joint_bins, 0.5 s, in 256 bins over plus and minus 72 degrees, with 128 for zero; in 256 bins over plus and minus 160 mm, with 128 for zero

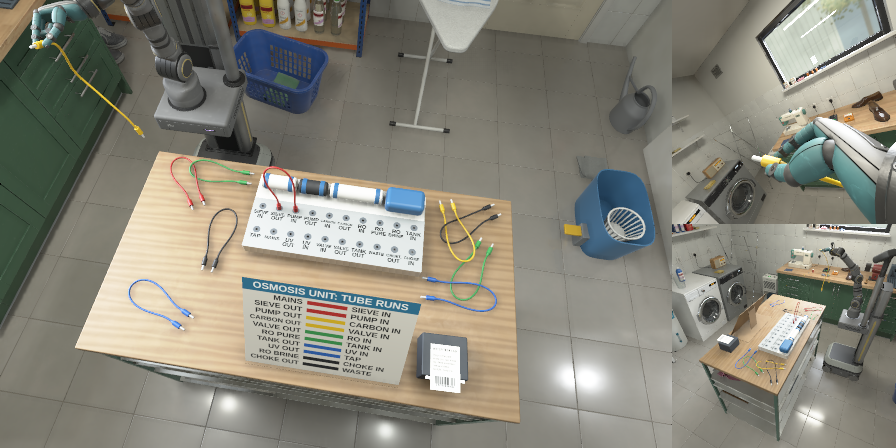R joints 11 7 43 44 -72 79 126, 496 3 559, 97 -1 -24, 0 -100 0, 3, tips 16 28 105, 16 49 107, 6 38 53. Torso joints 466. Base. Camera 1152 718 1191, -45 -4 -89, -14 99 2

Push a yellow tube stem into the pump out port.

128 128 128 128 128 128 128 0 128 128 128 128 128 128 128 128 128 128 128 136 125
